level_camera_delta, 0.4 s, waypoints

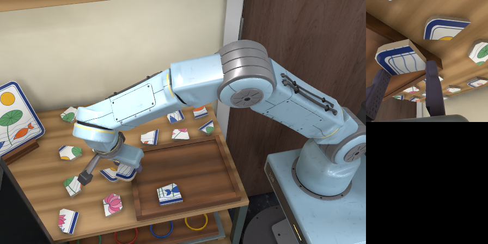R -170 727 548, 9 97 22, -93 0 37, 51. Base. Camera 1648, 0 73 69, 100 1 0

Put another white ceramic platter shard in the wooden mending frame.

R563501460499582500496 B500500500
